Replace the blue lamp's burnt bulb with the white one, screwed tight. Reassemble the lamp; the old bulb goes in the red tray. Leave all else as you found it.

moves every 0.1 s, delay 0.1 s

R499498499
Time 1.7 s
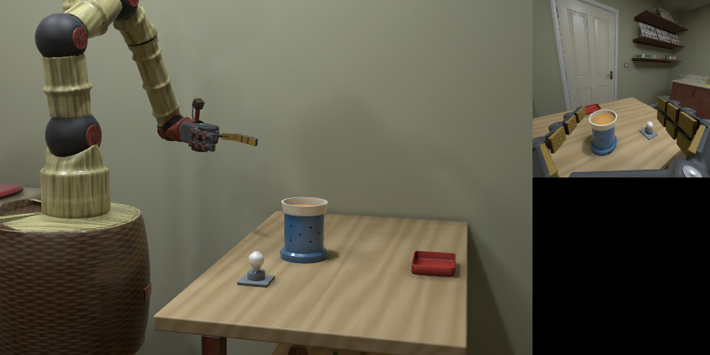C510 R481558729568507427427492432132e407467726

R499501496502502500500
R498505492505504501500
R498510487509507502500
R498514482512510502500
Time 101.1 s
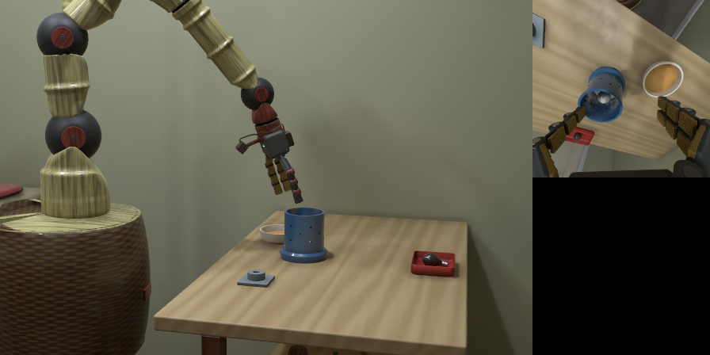C510 R517591719531595507476501597132e423452696

R484503548501489501500
R484501543501490501500
R486501537501491501500
R490500527501493501500
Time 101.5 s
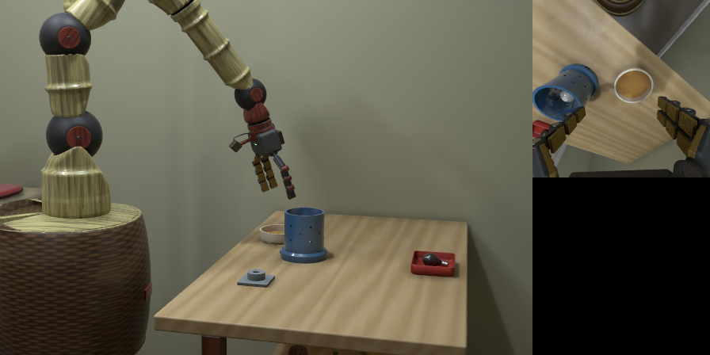C510 R510593739529595511462501592132e422452702

R494500516501496501500
R497500506
R498499501501499500500
hold
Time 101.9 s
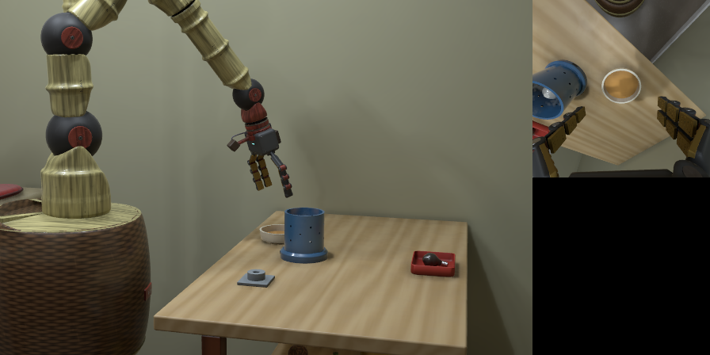C510 R508593747527595513456500590132e423453704

hold
R499505500
R500512500
R501524500
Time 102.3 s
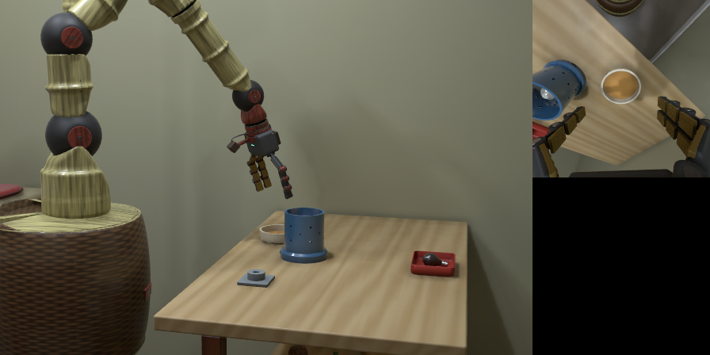C510 R507595747527595513455500589132e423453705

R502532501
R502538501
R503538501
R503533502
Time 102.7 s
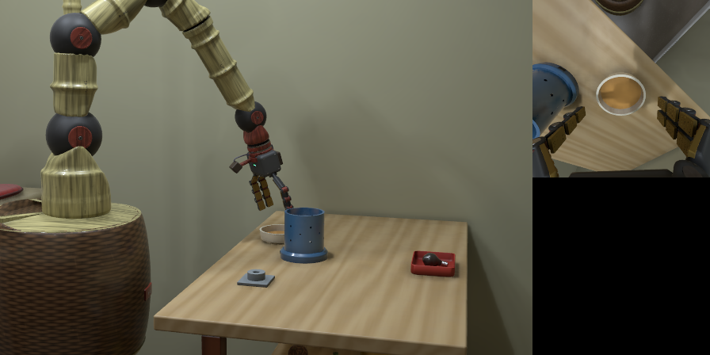C510 R509610748527595513455500589132e432460709

R504527502
R503519501
R502512501500500500477
R501505500
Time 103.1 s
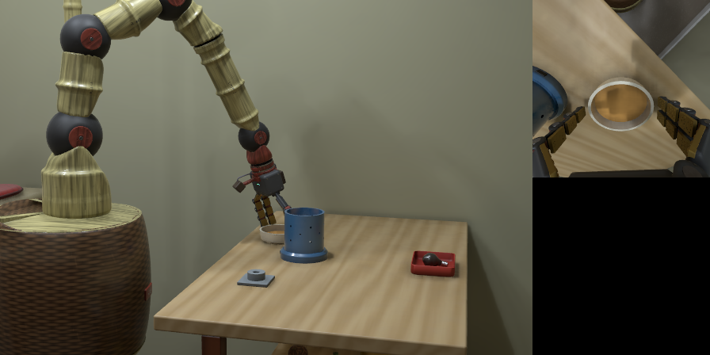C510 R511621749527595513455500589132e440467713

R500501500
R500499499501500499500
R499498499
hold
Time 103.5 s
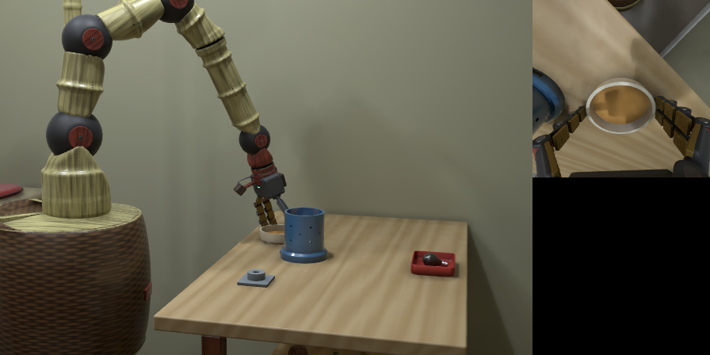C510 R512623749527595513455500589127e442469714

hold
hold
hold
R499494500500500500494
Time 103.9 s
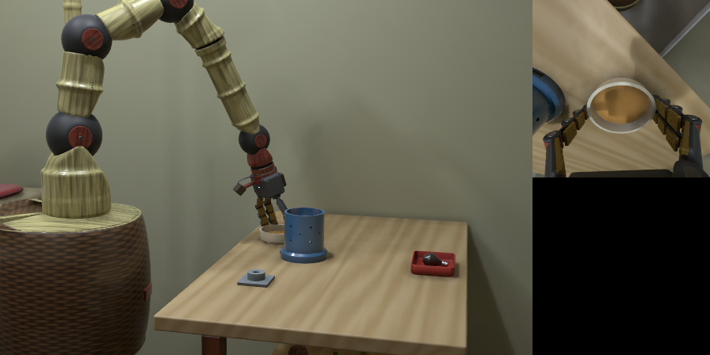C510 R512622749527595514455500589114e441468714

R499487500
R500474499
R499464499
R498455499
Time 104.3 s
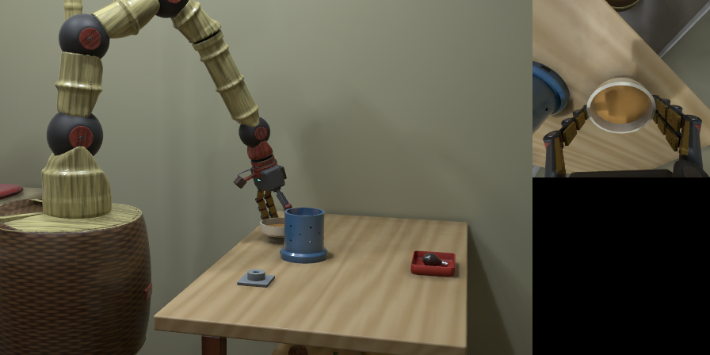C510 R512618749527595514455500589114e439465713

R499450498
R501448496
R503452491500502500500
R507461478500505500500
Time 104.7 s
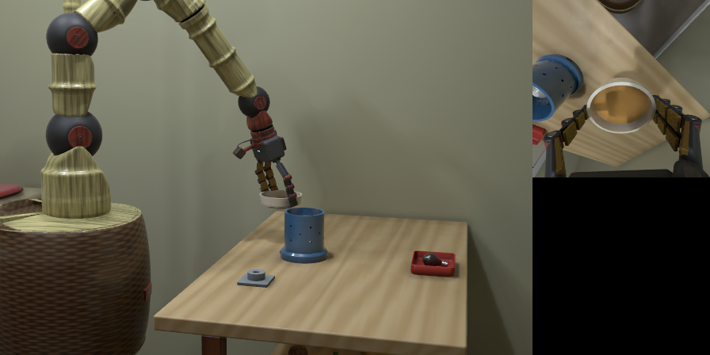C510 R512595748527595514455500589113e428456707

R511473464499508501500
R514486456499510501500
R516494453499510500500
R515498451500510499500
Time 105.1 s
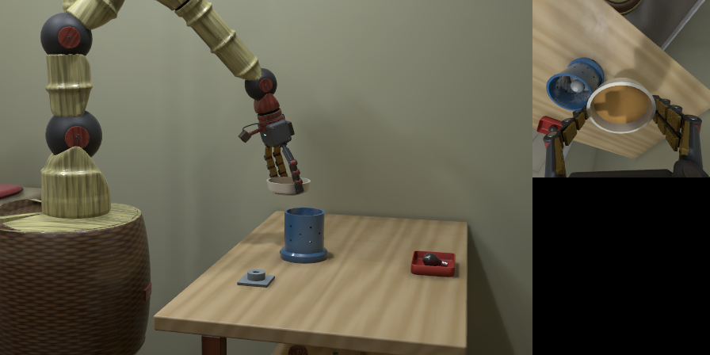C510 R517586733528596511466499594113e423451700

R515498452499510499500
R513498456499510500500
R511499463499509500500
R508499474499506499500
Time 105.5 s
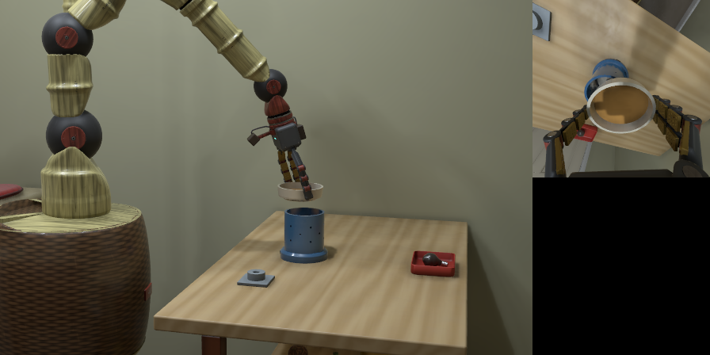C510 R524586715529595507480499598113e425452695

R504498484499503499500
R501498492
R499498497500501500500
hold
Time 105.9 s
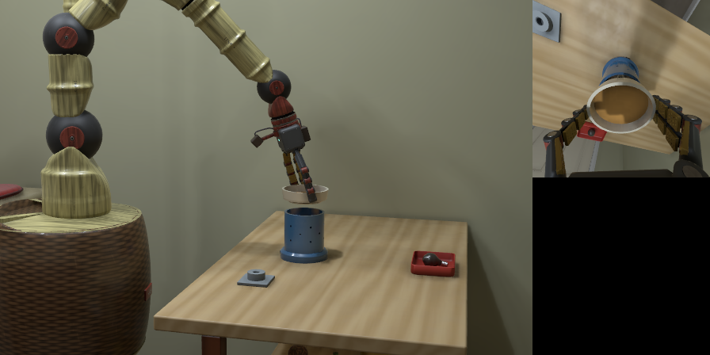C510 R526587709530595505484500599113e426452693

hold
R499502498
R499506498
R498509498
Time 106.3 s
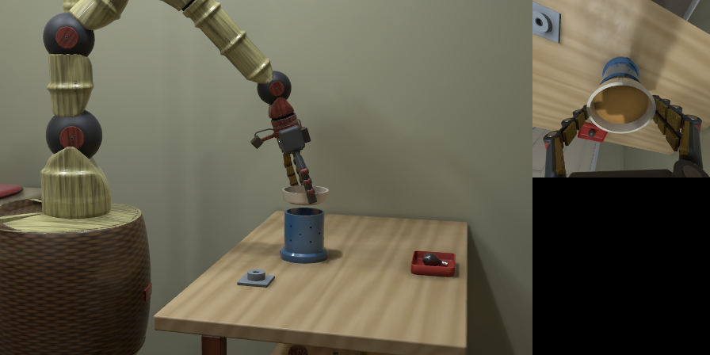C510 R526588709530595505484500599113e427452693

R498509498
R498509499
R499507499
R499506499
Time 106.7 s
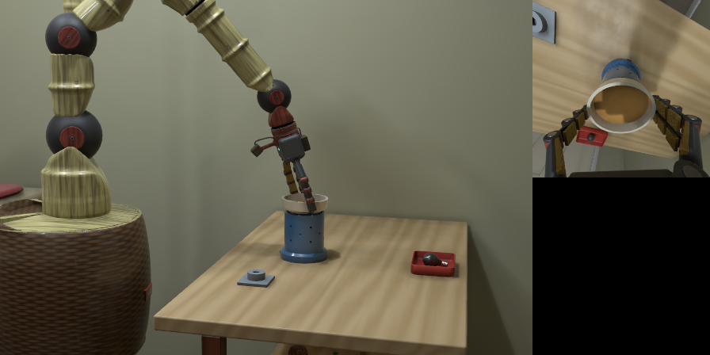C510 R526592708530595505484500599113e430454693

R498504499
R498502499
hold
hold
R499499499500500500518
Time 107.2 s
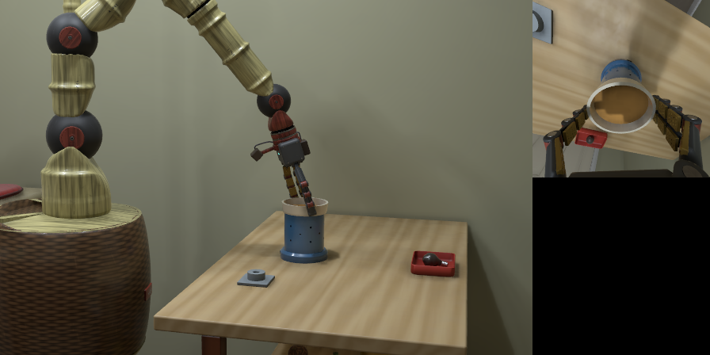C510 R526595708530595505484500599113e431455693

hold
hold
hold
hold
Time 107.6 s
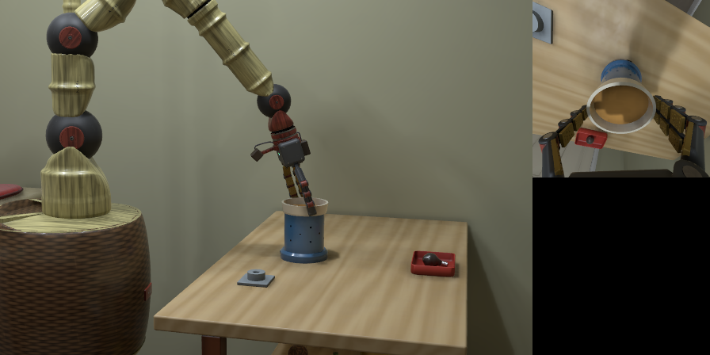C510 R526595708530595505484500599122e431455693

hold
hold
hold
R498497499
R497493499
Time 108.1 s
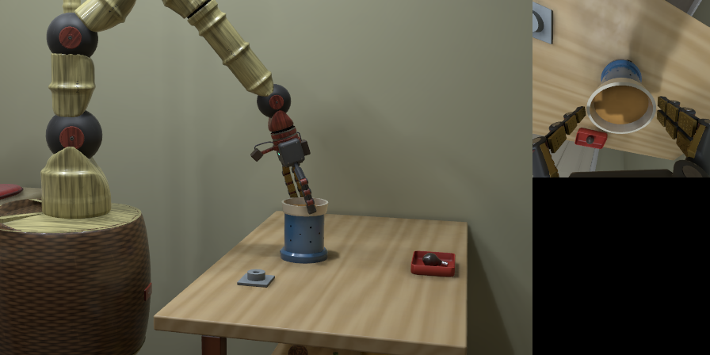C510 R526595708530595505484500599132e431455693

R495485499
R492477498
R490468498
R487462497
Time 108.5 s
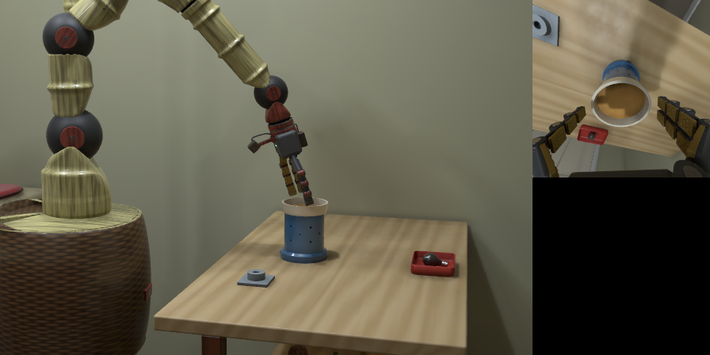C510 R523588708530595505484500599132e427453693

R487461497
R489465498
R492474498
R495483498
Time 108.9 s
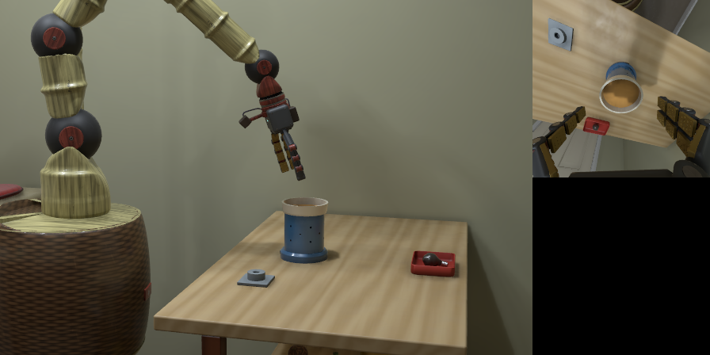C510 R518573707530595505484500599132e414447691

R497491499
R498496499
hold
hold
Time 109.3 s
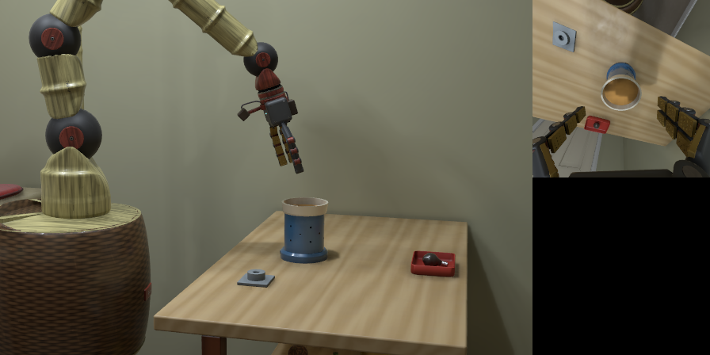C510 R518570707530595505484500599132e411446690

hold
R499498499
hold
hold
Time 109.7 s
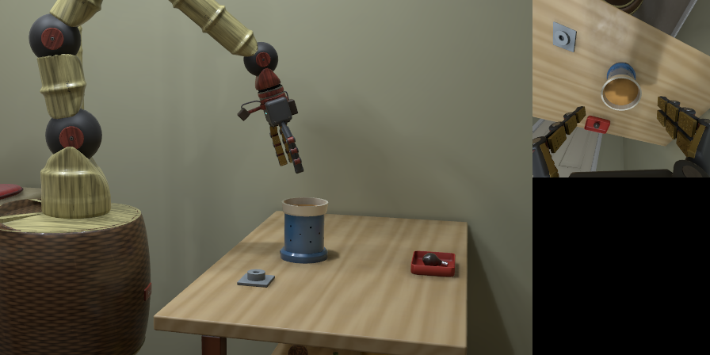C510 R518570707530595505484500599132e411446690

hold
hold
hold
hold
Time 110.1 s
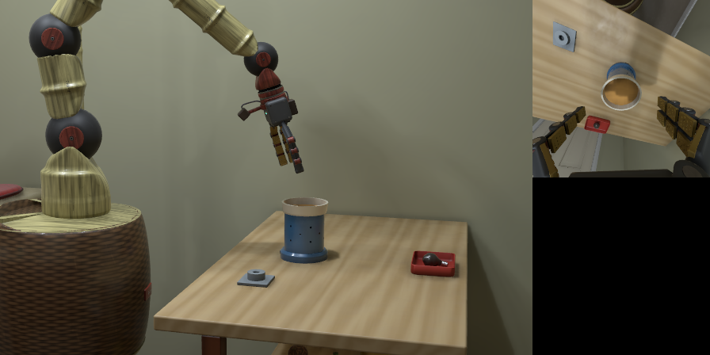C510 R518570707530595505484500599132e411446690

done
